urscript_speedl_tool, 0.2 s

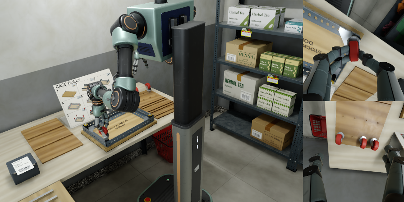R -122 673 1836, 0 100 0, -65 0 -76, 126, tips 0 -75 146, 12 74 147, -12 74 147. L -313 758 1181, 1 100 0, -37 0 -93, 14, tips 0 17 146, 12 -16 147, -12 -14 146. Base. Camera 895, -3 46 89, 100 6 0

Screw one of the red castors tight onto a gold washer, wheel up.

speedl(in_tool([0.000, 0.000, 0.000, 0.00, 0.00, 0.00]), a=5) # right
rq_move(0) # right
set_thumb([0.000, 0.000, 0.000]) # right
set_index([0.000, 0.000, 0.000]) # right
set_middle([0.000, 0.000, 0.000]) # right
speedl(in_tool([0.002, -0.014, 0.000, -0.01, 0.00, 1.26]), a=5) # left
rq_move(255) # left
set_thumb([0.000, 0.005, 0.005]) # left
set_index([0.000, 0.000, 0.000]) # left
set_middle([0.000, 0.000, 0.000]) # left
set_base([0.000, 0.000, 0.00])
